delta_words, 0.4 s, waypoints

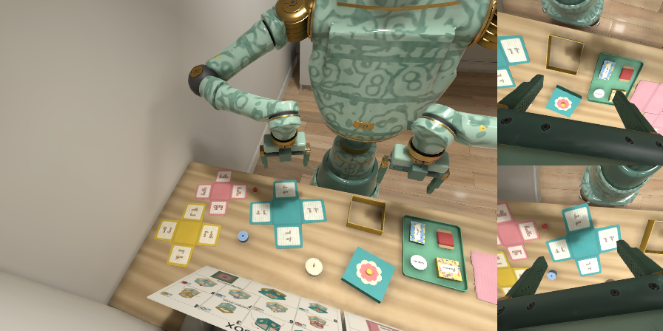R 22 640 496, 0 100 10, 100 0 -4, 110. L 327 632 387, -1 100 0, 94 0 -35, 110. Base. Camera 859, -11 78 61, 99 14 0

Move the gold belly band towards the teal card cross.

R down 104 tipaway 0 L right 1 down 104 tipaway 0 B500500500
